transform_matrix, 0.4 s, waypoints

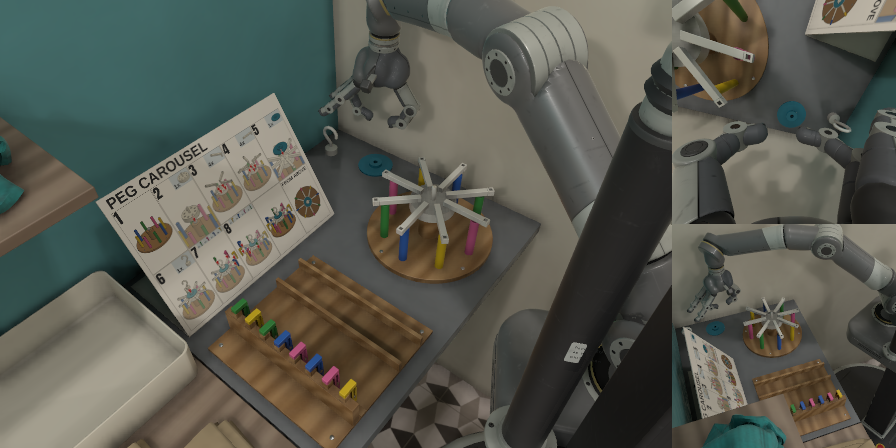R 581 460 172, 1 4 -100, 22 97 4, 35, tips 0 -33 159, 30 121 161, 0 25 159, -30 124 157. Base. Camera -388 292 847, 68 20 -71, 24 -97 -4
matrix: -0.975 0.221 0.005 0.581 0.221 0.975 0.036 0.460 0.003 0.036 -0.999 0.172; gripper: 0.035; thumb: 0.000 -0.033 0.159; index: 0.030 0.121 0.161; middle: 0.000 0.025 0.159; ring: -0.030 0.124 0.157
base: 0.000 0.000 0.000

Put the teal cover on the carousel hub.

matrix: -0.967 0.256 0.015 0.629 0.256 0.966 0.043 0.474 -0.003 0.046 -0.999 0.152; gripper: 0.032; thumb: 0.000 -0.029 0.158; index: 0.030 0.123 0.158; middle: 0.000 0.027 0.160; ring: -0.030 0.125 0.158
base: 0.000 0.000 0.001
